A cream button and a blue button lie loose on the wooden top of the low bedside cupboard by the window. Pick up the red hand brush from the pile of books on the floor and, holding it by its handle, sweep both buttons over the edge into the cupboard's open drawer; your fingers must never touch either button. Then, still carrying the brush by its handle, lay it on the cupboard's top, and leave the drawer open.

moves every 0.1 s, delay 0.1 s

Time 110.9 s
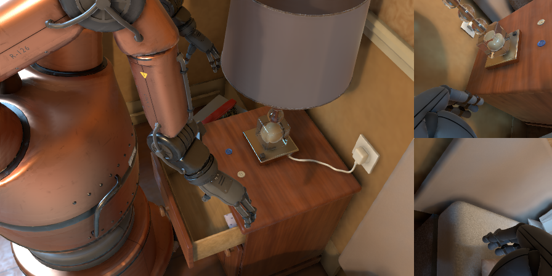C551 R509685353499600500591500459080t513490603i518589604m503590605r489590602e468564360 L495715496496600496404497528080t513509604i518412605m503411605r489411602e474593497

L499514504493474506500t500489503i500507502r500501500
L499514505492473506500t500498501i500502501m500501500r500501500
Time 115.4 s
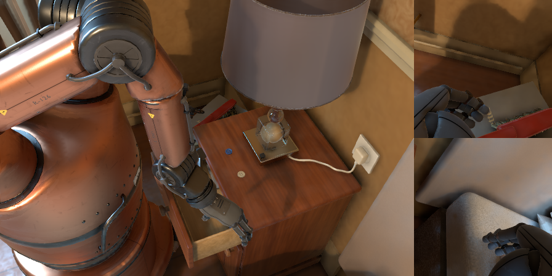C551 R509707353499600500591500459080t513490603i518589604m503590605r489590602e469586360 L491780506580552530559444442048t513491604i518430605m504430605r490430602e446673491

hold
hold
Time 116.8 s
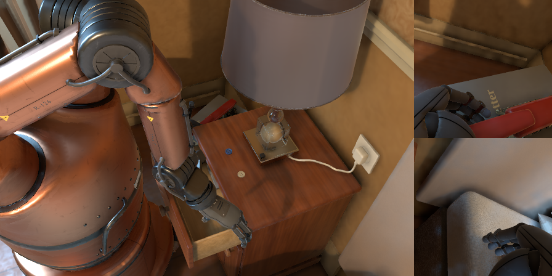C551 R508707353499600500591500459080t513490603i518589604m503590605r489590602e468586360 L495799505580552531559444441031t513481604i518438605m504437605r490436602e452690473

hold
Lt500496500i500504500m500505500r500505500
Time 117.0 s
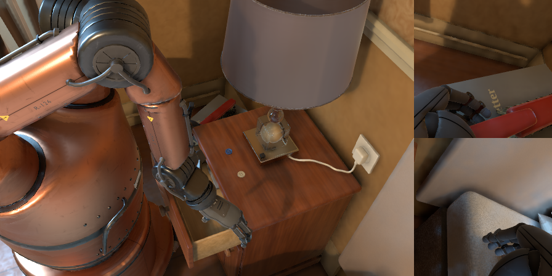C551 R508707353499600500591500459080t513490603i518589604m503590605r489590602e468586360 L495799505580552531559444442034t513484604i518437605m504437605r490436602e452690473

Li500505500
Li500505500m500505500r500505500
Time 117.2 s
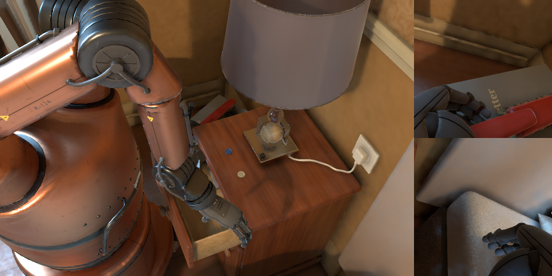C551 R508707353499600500591500459080t513490603i518589604m503590605r489590602e468586360 L495799505579552531559444442028t513481604i518440605m504440605r490440602e452690473

Lt500501500i500505500m500505500r500505500
Li500505500m500505500r500505500
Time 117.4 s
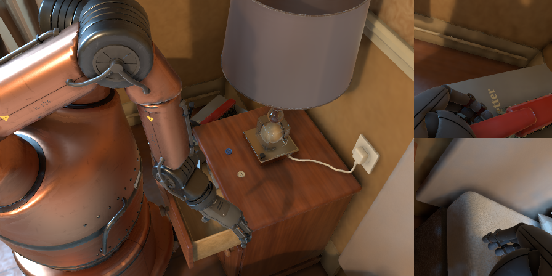C551 R508707353499600500591500459080t513490603i518589604m503590605r489590602e468586360 L495799505580552531559444441025t513481605i518443605m504443605r490442602e452690473

Li500505500m500505500r500505500
Li500505500m500505500r500505500
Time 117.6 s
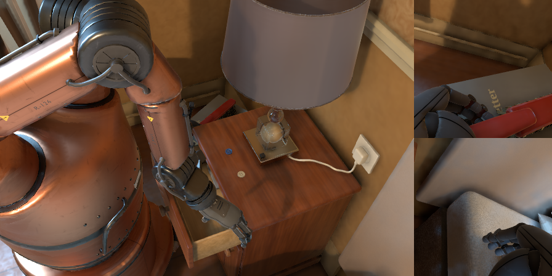C551 R508707353499600500591500459080t513490603i518589604m503590605r489590602e468586360 L495799505579552531559445442024t513482605i518446605m504446605r490446602e452690473

Lm500505500r500505500
Li500500499m500505500r500505500
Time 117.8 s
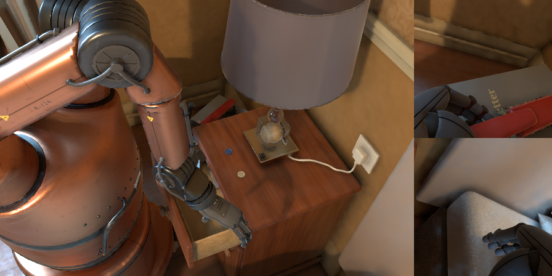C551 R508707353499600500591500459080t513490603i518589604m503590605r489590602e468586360 L495799505579552531559445442022t513483605i518447606m504449605r490449602e452690473

Li500499500m500505500r500505500
Lm500505500r500505500
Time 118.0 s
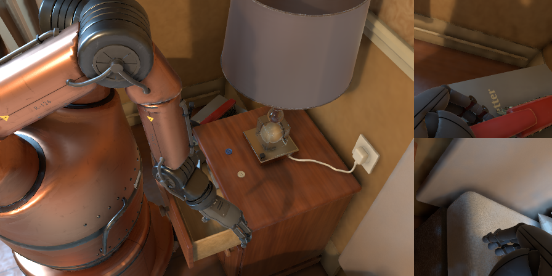C551 R508707353499600500591500459080t513490603i518589604m503590605r489590602e468586360 L495799505579552531559445442021t513483605i518446605m504452606r490452602e452690473

Lm500506500r500505500
Lt500493499i500503499m500501499r500502500
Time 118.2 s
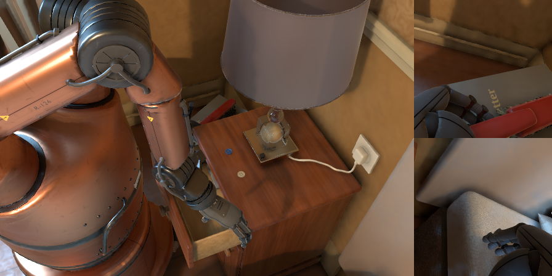C551 R508707353499600500591500459080t513490603i518589604m503590605r489590602e468586360 L495799505579552531559445442020t513483605i518446606m504456606r490455602e452690473

Lt501486497i500508497m500501498
Lt501486497
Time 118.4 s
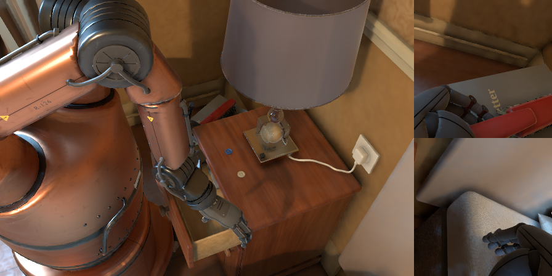C551 R508707353499600500591500459080t513490603i518589604m503590605r489590602e468586360 L495799505579552531559445442015t513480604i518447605m504456604r490456602e452690473

Lt501489498
Lt500494499m500501500r500501500
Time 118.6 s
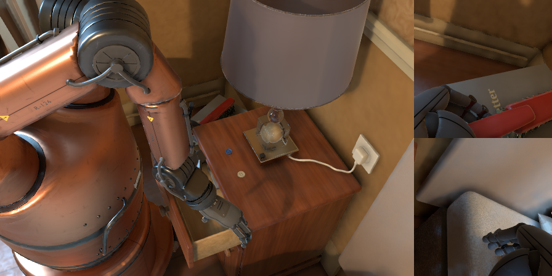C551 R508707353499600500591500459080t513490603i518589604m503590605r489590602e468586360 L495799505579552531559444442011t514476603i518447605m504457604r490455602e452690473

Lt499493499i499509498
Lt499491498i499510498m500502500
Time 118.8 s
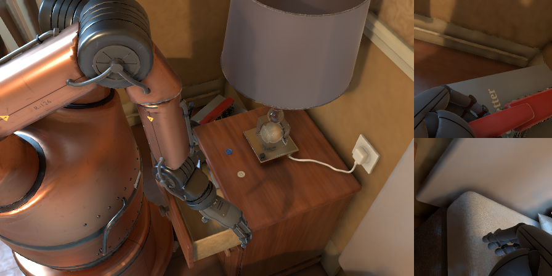C551 R508707353499600500591500459080t513490603i518589604m503590605r489590602e468586360 L495799505579552531559444442011t514476604i518447605m504457604r490456602e452690473

L500497500500501499500t500487497i499511497m500502499
L498487500501504499500t501486496i500512496m500502499
